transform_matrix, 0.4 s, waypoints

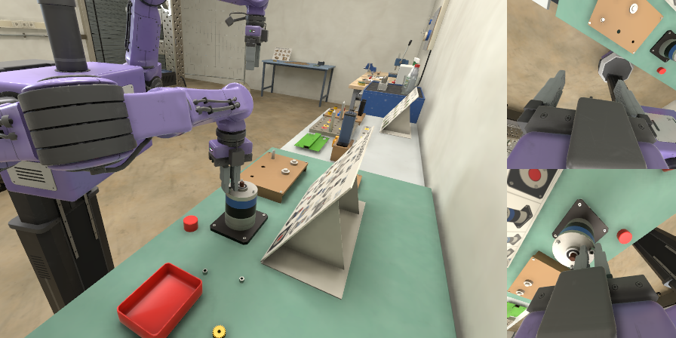R 425 3 136, 0 0 -100, -80 -60 0, 14. L 392 436 385, 0 0 -100, 0 -100 0, 94. Base. Camera 562 -557 488, -12 88 -46, 98 17 7
right matrix: 0.600 -0.800 0.002 0.425 -0.800 -0.600 -0.004 0.003 0.004 0.000 -1.000 0.136; gripper: 0.014
left matrix: 1.000 0.000 0.000 0.392 0.000 -1.000 0.000 0.436 0.000 0.000 -1.000 0.385; gripper: 0.094
base: 0.000 0.000 0.000

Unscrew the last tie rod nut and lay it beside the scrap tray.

right matrix: 0.597 -0.802 0.001 0.425 -0.802 -0.597 0.004 0.003 -0.002 -0.003 -1.000 0.136; gripper: 0.024
left matrix: 1.000 0.000 0.000 0.392 0.000 -1.000 -0.001 0.437 0.000 0.001 -1.000 0.384
